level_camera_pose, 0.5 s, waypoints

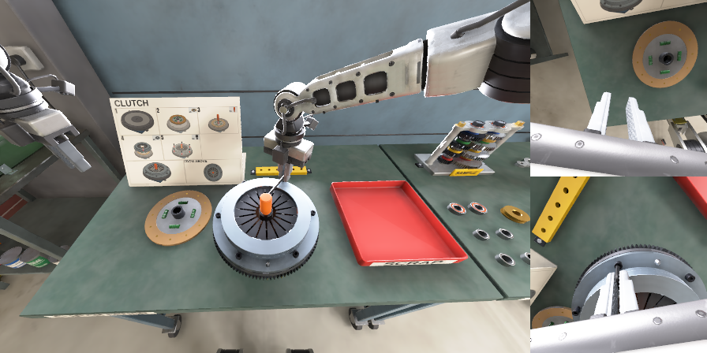R 55 353 356, 0 100 0, 82 0 -57, 5. L -419 258 298, 0 100 0, 94 0 -34, 24. Base. Head 0 45. Camera 491, 0 71 71, 100 0 0
R514588339500600500582500443005 L395565325500600500594500466024 B500500500 E500500

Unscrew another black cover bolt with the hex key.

R514589339500600500593500464000 L395564325500600499594499466024
